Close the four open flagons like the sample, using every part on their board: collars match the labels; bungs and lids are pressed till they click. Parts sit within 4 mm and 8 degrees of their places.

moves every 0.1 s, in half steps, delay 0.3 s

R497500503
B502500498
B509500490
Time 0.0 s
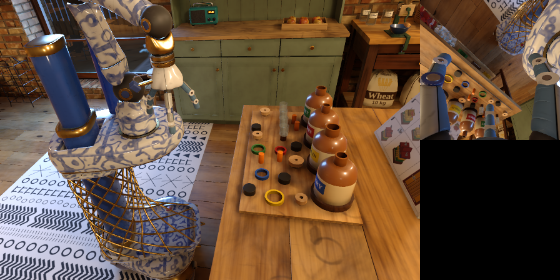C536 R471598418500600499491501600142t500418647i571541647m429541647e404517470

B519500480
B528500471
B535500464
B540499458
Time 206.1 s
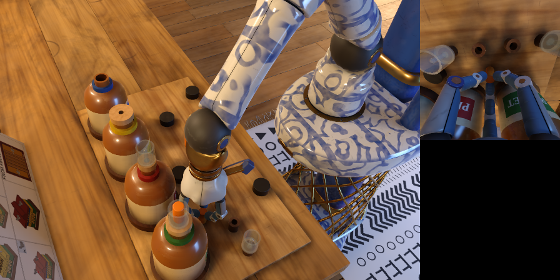C550 R502672346500600500486500401013t500485646i513507646m488507646e551555392

R498398504500494500500
R493396506500492500500
R489398506500492500500
R482400508501492498500
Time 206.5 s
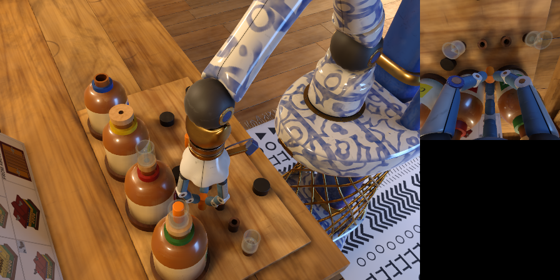C550 R502654346500600500488500401013t500485646i513507646m488507646e558549398

R475404509501492498500
R465418511500492500500
R457432515500492500500
R442452519502492501500
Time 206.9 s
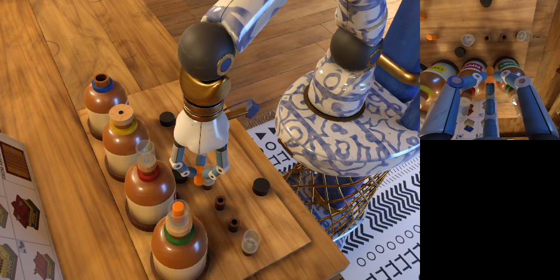C550 R498632347500600499493499400013t500485646i513507646m488507646e561547403

R431470521502492501500
R426484521500492500500
R432494522500492500500
R454506516
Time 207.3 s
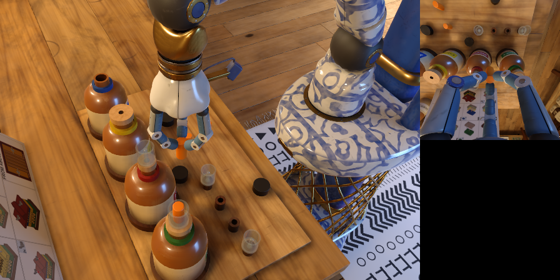C550 R488619350500600500499500400013t500485646i513507646m488507646e555549402

R481516509
R498512506
R503506503
hold
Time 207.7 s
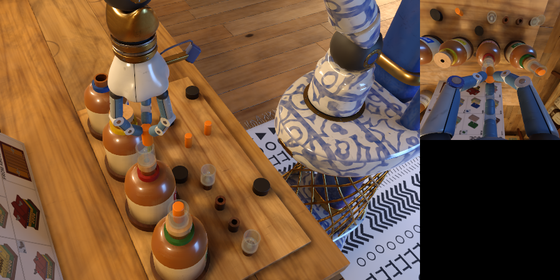C550 R475618353500600500504500400013t500485646i513507646m488507646e547554400

hold
hold
hold
R501506503501500498500
R501512503502500494500
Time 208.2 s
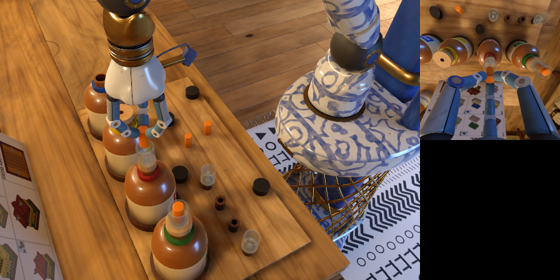C550 R475619353500600500504500400013t500485646i513507646m488507646e547554400

R501516503
R504520502
R506526502
R504530502
R503526503
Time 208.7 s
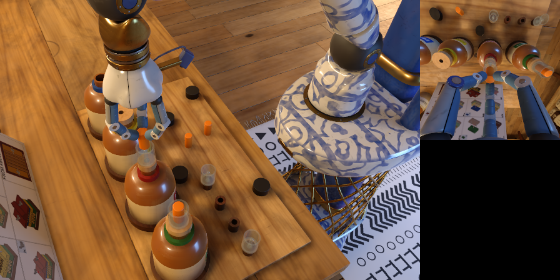C550 R475621353502600501504501400013t500485646i513507646m488507646e546556400

R503520503
R504512502
R504506502
hold
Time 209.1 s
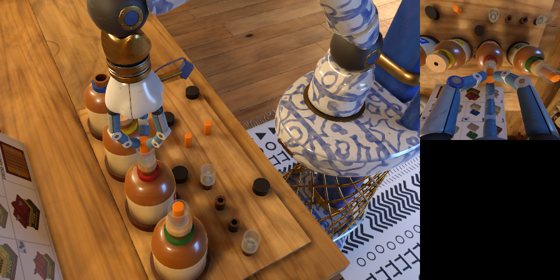C550 R475627353503600501504501400013t500485646i513507646m488507646e545556400

hold
R504504502t500506497i492495496m508496496
Rt500502499i497498499m503499499
Rt500499500i501500500m499500500
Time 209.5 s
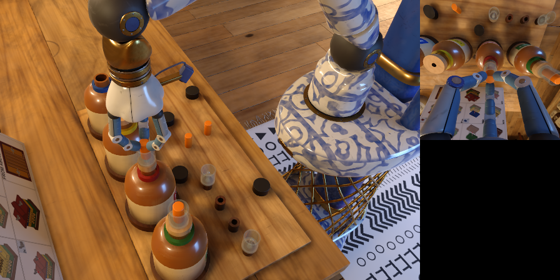C550 R475628353502600501504501400013t500485646i513507646m488507646e545556399

Rt500499500i501501500m499501500
Rt500498500i502501500m498501500
Rt500498500i502501500
Rt500494500i505503500m495503500
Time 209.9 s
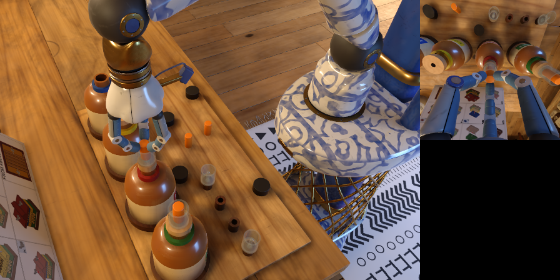C550 R475628353502600501504501400017t500484647i515508647m486508647e545556399

R503498503t500489500i509505500m490506500
R505482504500498500500t500487500i512507500m487507500
R509466504t500490500m490506500
R527468507500498500500
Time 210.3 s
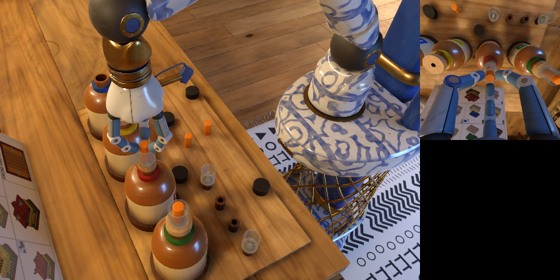C550 R475628353502600501504501400027t500478647i519511647m482510647e545556399

R549482512499496502500
R578504520
R598524524500496500500
R607538525500496500500
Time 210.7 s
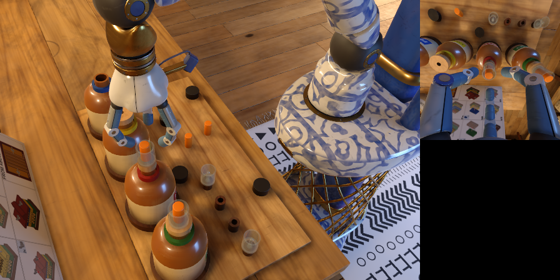C550 R479622354502600501506501400048t500468647i528516647m473516647e550552402

R605544524
R604548526500498500500
R602550525500496500500
R598556524500496500500
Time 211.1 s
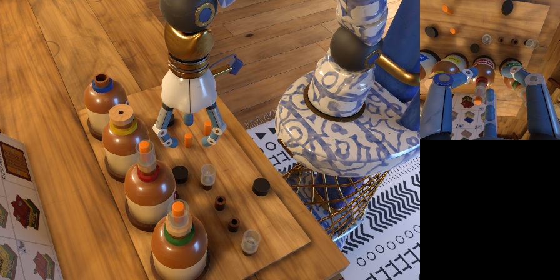C550 R500629359501600500508500400049t500468647i528516647m472516647e566543409

R595562522500496500500
R587572521
R578580520500496500500
R565590516
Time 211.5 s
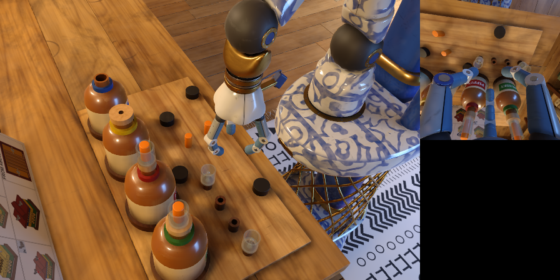C550 R521641363500600500510500401049t500468647i528516647m472516647e578540415

R551596513
R536600508
R521594507
R512570503
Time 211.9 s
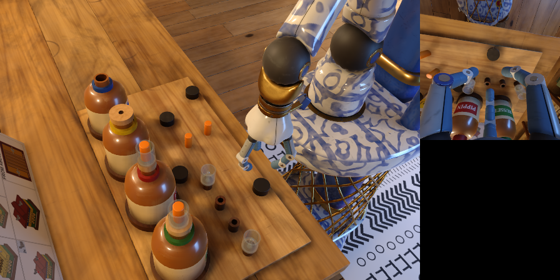C550 R534660367500600500512500401049t500468647i528516647m472516647e577540413

R506542502
R504520502
R502506501
hold
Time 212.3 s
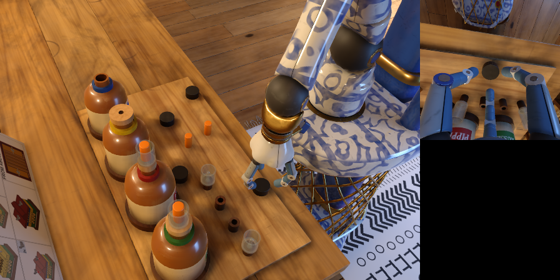C550 R537675367500600500512500401049t500468647i528516647m472516647e568543405

hold
R502512501t500503500i497499500m503498500
R503524499t500505500i495497500m505497500
R503526499500498500500t500505500
R502520501t500505500i495497500m505497500
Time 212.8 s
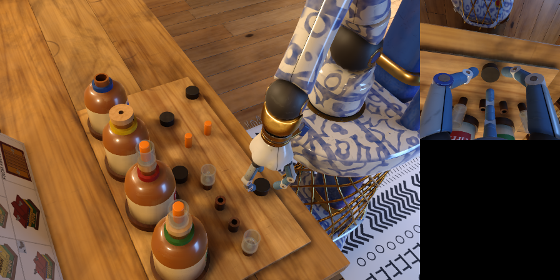C550 R537676367500600500512500401049t500468647i528516647m472516647e567544404

R504512502t500505500i495497500m505497500
R504506502t500502500i499500500m502499500
Rt500504498i493496497m506496497
Rt500509496i487493494m513493494
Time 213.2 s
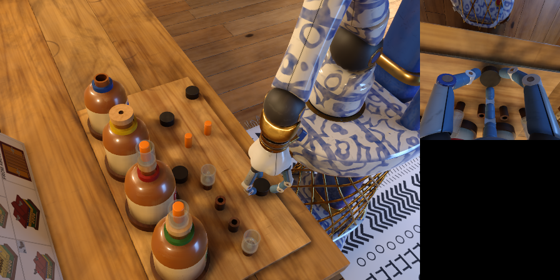C550 R537680367500600500513500401037t500474647i523513647m477513647e564546401

Rt500513494i483490491m518490491
Rt500509497i488493495m512494495
hold
hold
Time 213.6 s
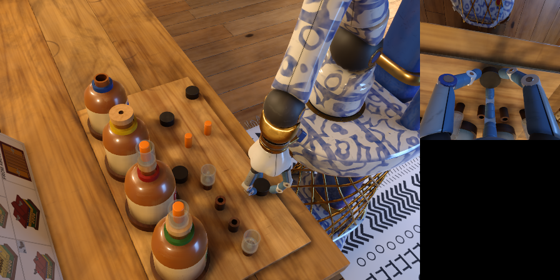C550 R537681367500600500513500401035t500475646i522513646m478512646e564546401

R500482500
R497460497
R488434488
R478416476500502500500m512494495
R465412464497508501500t500511496i486492494m514493494
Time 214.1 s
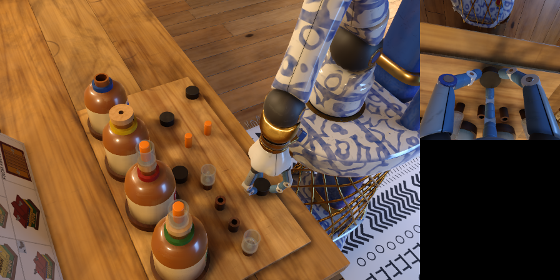C550 R537678367500600500513500401035t500475646i522513646m478512646e567544404

R456414454497514501500t500512495i485491493m516492493
R450418449497518503500i484491492
R447422445497520503500t500512495m516492492
R444428442495520502500
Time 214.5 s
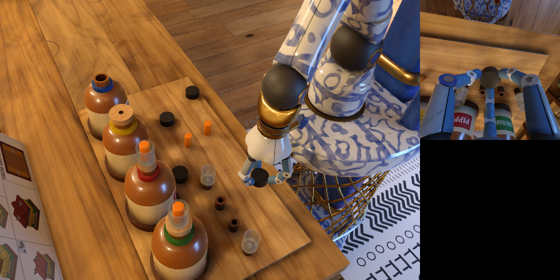C550 R529659359499600499508499400034t500475646i522513646m478512646e573541410

R442432441494522504500
R440432441494524504500
R441432439494524504500
R439434438494522504500
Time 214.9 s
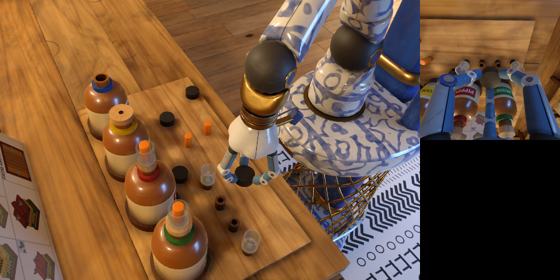C550 R519645349497600496495496400034t500475646i522513646m479512646e571542408

R438436440494522504500
R440438441492522503500
R444444442492520503500
R453466452492520503500
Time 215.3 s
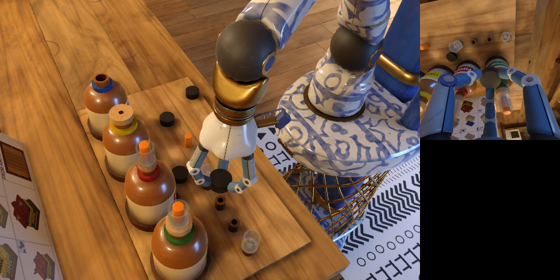C550 R506630336494600494479493403034t500475646i522513646m479512646e564546401

R466490467495518502500
R484512482
R496522494t500508497i489493495m511495496
R504518502
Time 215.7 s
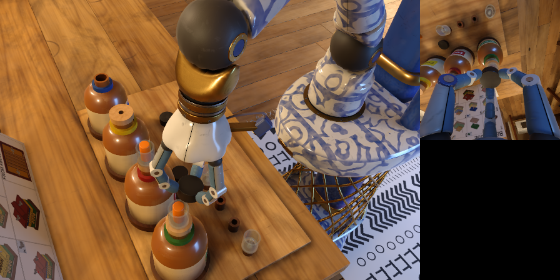C550 R493620324491599491463488408034t500475646i522513646m479512646e557552393

Ri488493495
hold
hold
hold
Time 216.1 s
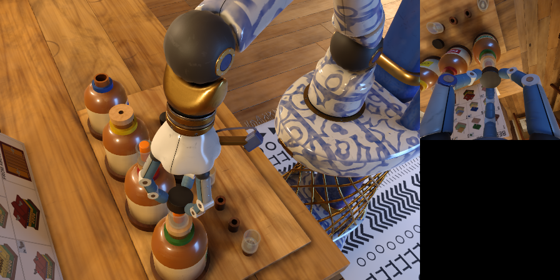C550 R493623323491599490462488408035t500475646i523513646m479513646e556553393

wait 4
R501510503
R498518504
R501518503
R503514503
R502508501499502502500
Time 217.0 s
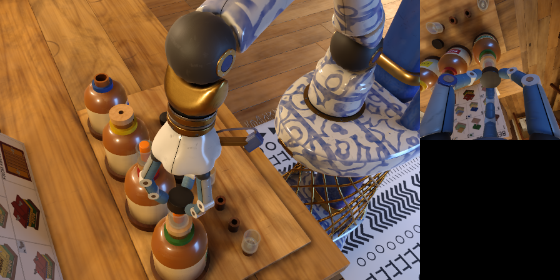C550 R492624323491599490463487408035t500475646i523513646m479513646e556553392

R500504500
R500502500500500500500
R502504501503500499500
R502504501507500494500
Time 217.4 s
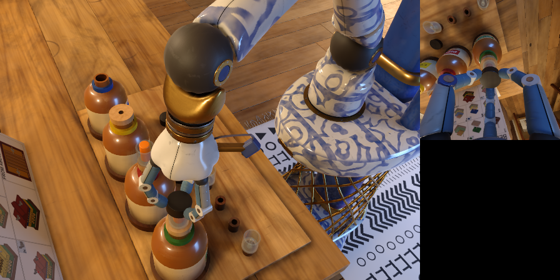C550 R492627323490599490462487408035t500475646i523513646m479513646e556553392

R503506499510500491500
R500508500512500488500
R502508501512500488500t500509497i487493495m512494495
R503506503508500492500i486493494m513493494
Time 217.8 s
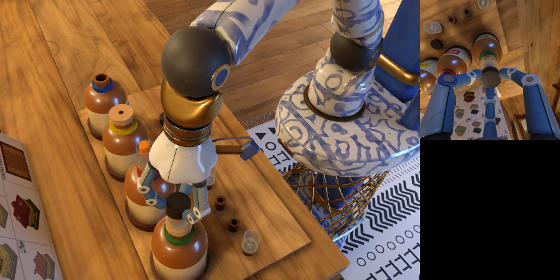C550 R492627322493600493462491408035t500475646i523513646m479513646e553556389

Rt500511496i484492493m514492494
Rt500512495i483491492m516492492
Rt500510496i485492494m514493494
Rt500508497i488493495m511495495
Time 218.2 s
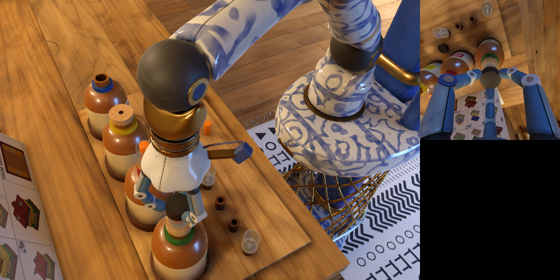C550 R491628322500600500461500408034t500475646i523513646m479513646e550560386

Rm511495496
Rt500514494i480489490m519490491
R504504502t500522489i471483482m528484483
R504506502t500523488i469482480m530483481
R503510503
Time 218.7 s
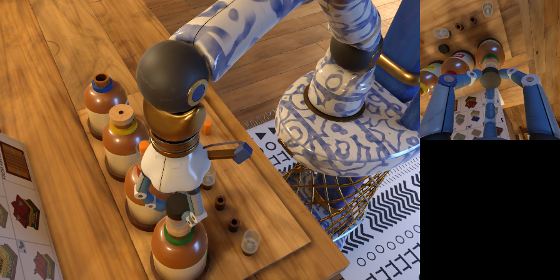C550 R492628322500600500461500408034t500475646i522513646m479513646e550560386

R503514503i470483481
R503522503t500525487i466481477m533482478
R503524503t500528485i463479473m536480474
R504524502t500531482i461477470m538477469
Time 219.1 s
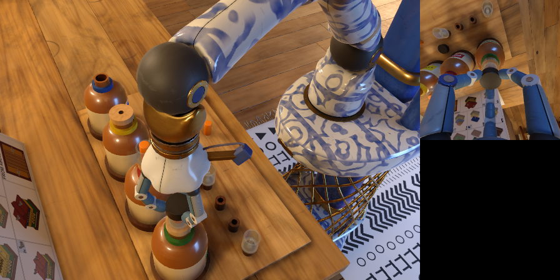C550 R491629322500600500461500408032t500477645i522513645m480512645e550560386

hold
hold
R503516503t500517492i478487488m522487488
R503512503t500500501i499500500m500500501
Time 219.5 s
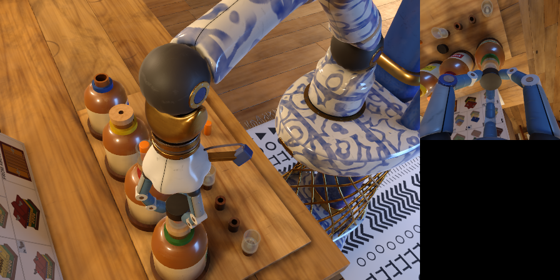C550 R492630322499600499461499408031t500477645i521513645m480512645e550560386

R503508503t500499500i500500501
R504504502t500498500i501500500m499500500
R504500502t500498500i501500500m499500500
R503496503t500498499i501501499m499501499
R503480503t500497499i502502499m498502499
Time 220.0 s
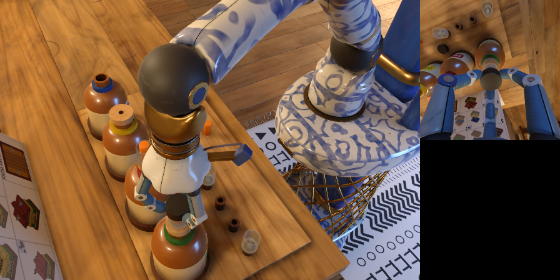C550 R492630322500600500461500408036t500475645i524514646m478513646e550560386

R504466506t500498500
R503466523i501501500
R503476545t500498501i502500501m497501501
R501486576t500497501i502500501m497501501
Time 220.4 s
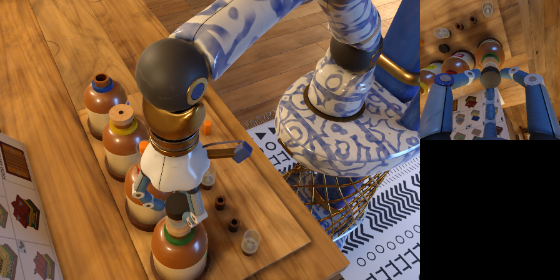C550 R491625322500600500461500408041t500472644i525515645m476515645e550560386

R498490599t500497501m497501501
R497492611
R498496610t500498501i501501501
R498506599
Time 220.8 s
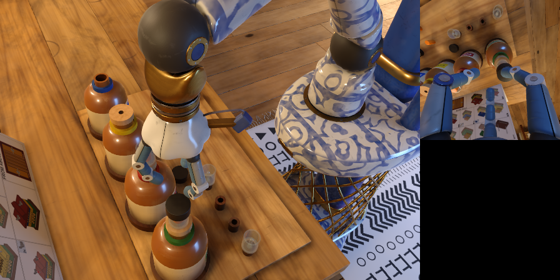C550 R491621336500600500461499408046t500469646i527516646m474516646e554552396

R498518588
R499536575
R498552566
R499572556
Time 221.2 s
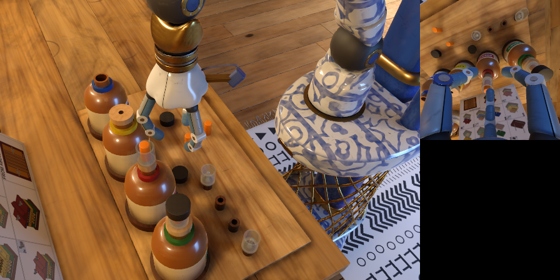C550 R490622357500600499461499408049t500468647i528516647m473516646e560546407

R500586548
R500598537e457522478
R500606530
R502610520
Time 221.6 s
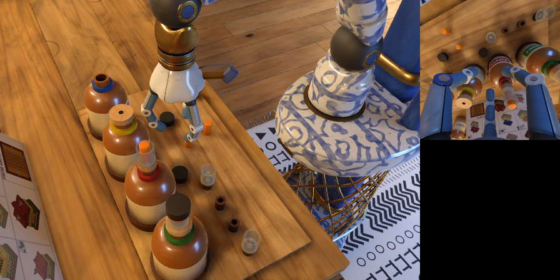C550 R489637369500600500461500408049t500467647i528517647m473516646e560545410

R503612514499502502500
R503606508
R503596503
R502570501
